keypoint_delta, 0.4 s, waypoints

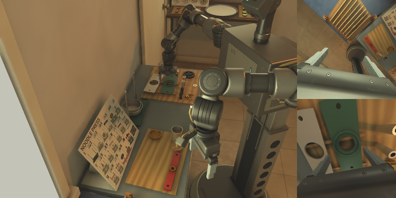R 101 1111 1620, -1 100 -2, 98 0 -21, 101. L 143 697 571, 0 100 0, -31 0 95, 110. Base. Camera 1168, -2 61 79, 100 4 0

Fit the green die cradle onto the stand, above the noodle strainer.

R504502506500501500500501498 L500500500 B500500500
